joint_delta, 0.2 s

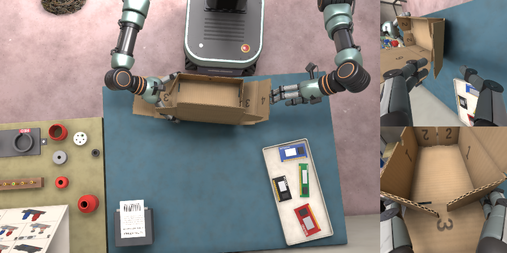R joints 32 15 55 65 -92 -4, 585 -184 882, 6 80 -60, 100 -8 0, 126, tips 0 -85 139, 12 80 141, -12 79 143. L joints 31 9 85 49 -102 -74, 596 147 995, 16 -63 -76, 1 77 -64, 62, tips 0 40 145, 12 -39 146, -12 -39 146. Torso joints 767. Base. Camera 877 -123 2161, -15 -1 -99, -7 100 0

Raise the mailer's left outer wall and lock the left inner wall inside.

R501500499499500500500t500514506i500490504m500483505 L482513465501535459499t500500500i500500500m500500500 B500500500
